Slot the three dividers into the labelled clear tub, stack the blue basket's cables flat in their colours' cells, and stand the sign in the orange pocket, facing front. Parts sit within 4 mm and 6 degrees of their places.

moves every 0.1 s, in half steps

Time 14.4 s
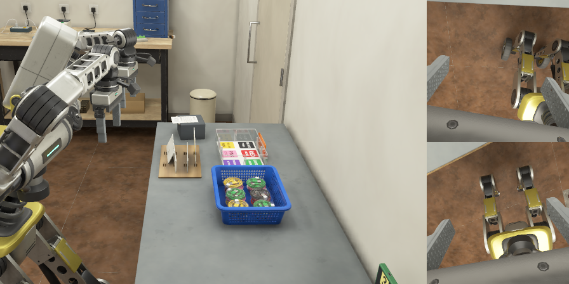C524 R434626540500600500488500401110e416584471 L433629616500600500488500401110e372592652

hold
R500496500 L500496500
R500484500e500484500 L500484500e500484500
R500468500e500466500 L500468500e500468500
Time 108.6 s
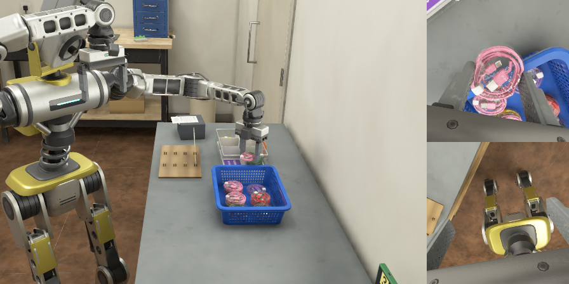C524 R432599542500600500431500427110e376556497 L540677614500600500578500437052e485624660

L469500606
L469500606
L471500607
L471502607
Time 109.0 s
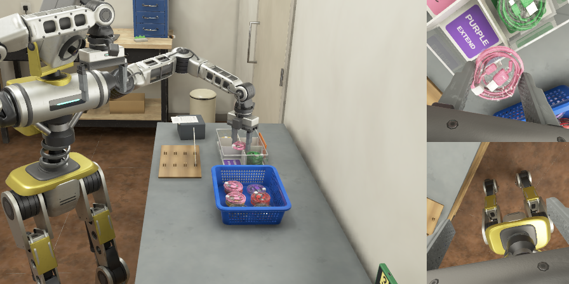C524 R431599542500600500431500428110e376556497 L534677637500600500578500437052e474602672

L471502607
L471502607
L472502601
L480512575
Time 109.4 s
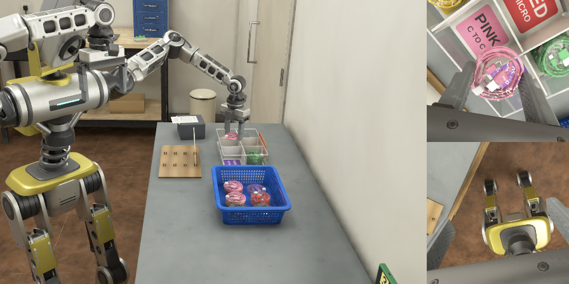C524 R431599542500600500431500428110e376556497 L528678660500600499578499437052e465590676

L487520545
L493516520
L497506508
hold
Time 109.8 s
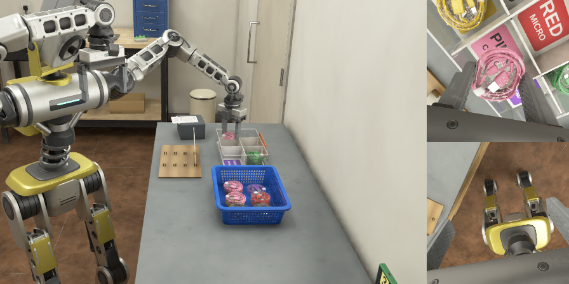C524 R432599542500600500431500428110e376556497 L526681666500600499578500437052e464590676

hold
L501524498
L501550498502502501500
L501566498
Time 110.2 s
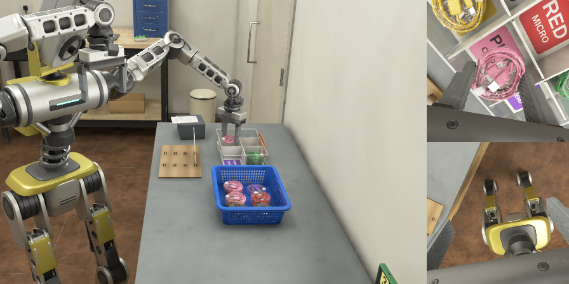C524 R431599542500600500431500428110e376556497 L526686666499600500578500437052e466592676

L500568500
L498558499
L500540500501500498513
L500520500
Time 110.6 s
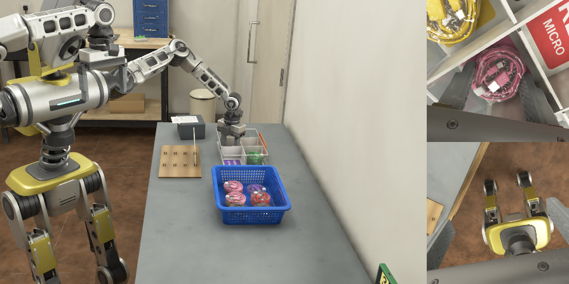C524 R432599542500600500431500428110e376556497 L526698666500600500577501437052e470599675

hold
hold
hold
hold
hold
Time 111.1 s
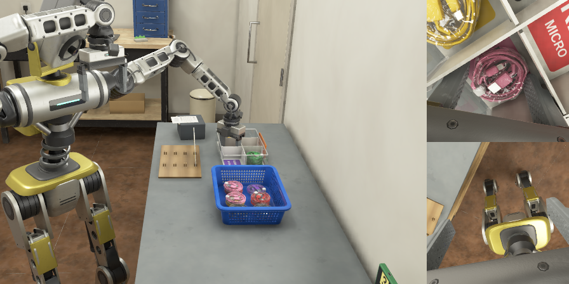C524 R431599542500600500431500428110e376556497 L526699666500600501577500437065e470599675

L500476500
L500450500
L500426500
L501416496
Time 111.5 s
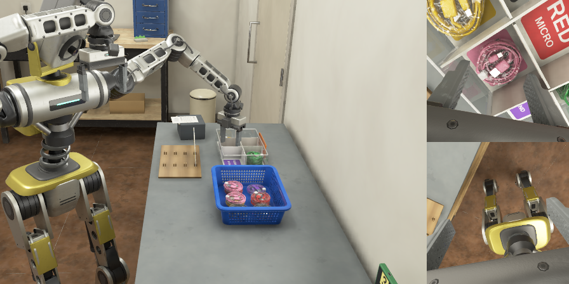C524 R431599542500600500431500428110e376556497 L526689666500600501577500437065e467594675

L501422478
L500440456499500502512
L501468428e501500498
L500492408
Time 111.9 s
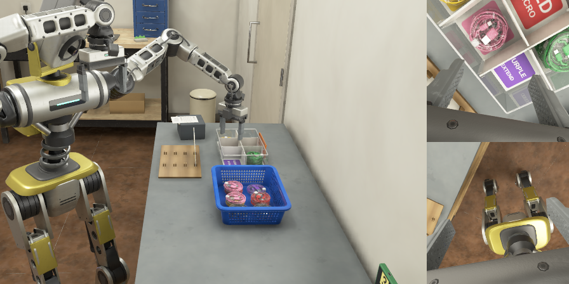C524 R431599542500600500431500428110e376556497 L526676654500600500577500437077e464589676

L502502397
L502504397
L502502397
L500502398
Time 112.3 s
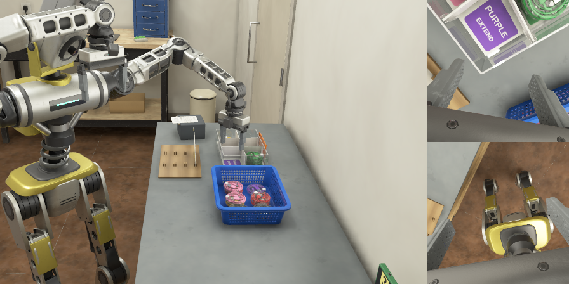C524 R431599542500600500431500428110e376556497 L526676632500600501577501437077e471596673

L500502398
L502502397498498499500
L502504397
L503502398
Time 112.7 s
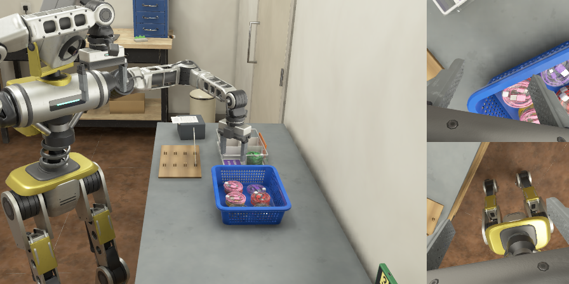C524 R431599542500600500431500427110e376556497 L526677609500600500578500437077e480616667

L503502398e541602428
L501502401
L500508423
L500512450
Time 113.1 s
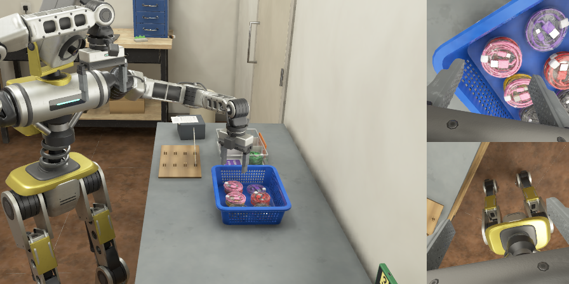C524 R431599542500600500431500428110e376556497 L526678591500600500578500438077e487634652

L499508477
hold
hold
hold
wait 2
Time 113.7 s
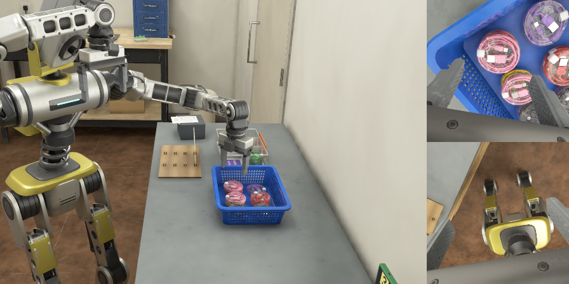C524 R431599542500600500431500428110e376556497 L526679589500600500578500437077e488635649

L500502503
hold
L500500500
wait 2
L501524498
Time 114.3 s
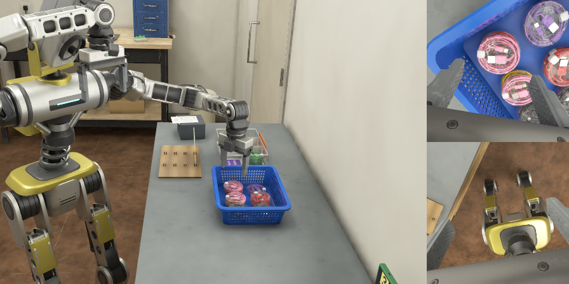C524 R431599542500600500431500428110e376556497 L526679589500600500578500437077e488635650

L503550500
L503560500
L503558500500502500500
L501552498
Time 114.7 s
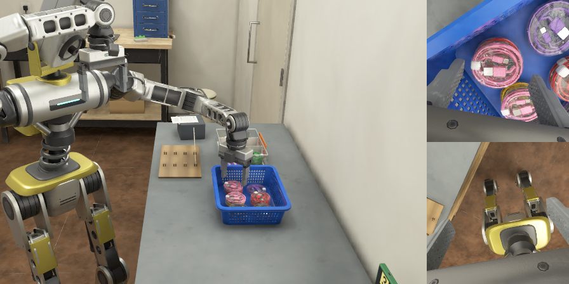C524 R431599542500600500431500428110e376556497 L527690589500600500578500437077e487639649

L500542500
L500524500
hold
L500500500
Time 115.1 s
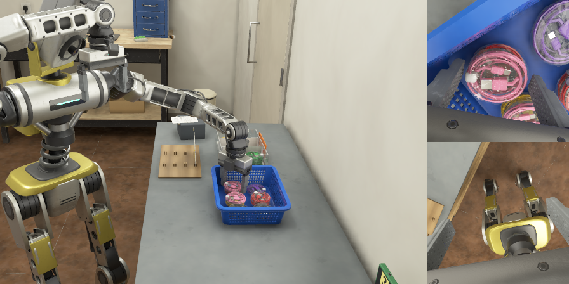C524 R431599542500600500431500428110e376556497 L527696589500600500577500437077e486640649

L500500500500500500475
hold
hold
L500500500500500500497
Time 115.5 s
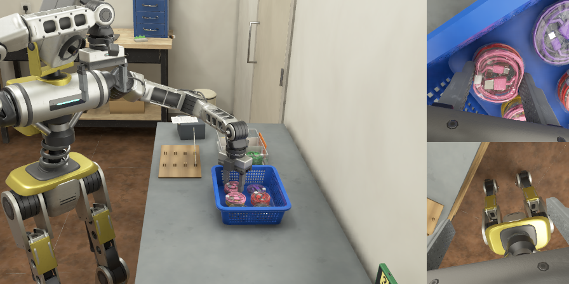C524 R431599542500600500431500428110e376556497 L527696589500600500577500437053e486640649

hold
hold
hold
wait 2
L500500500500500500503
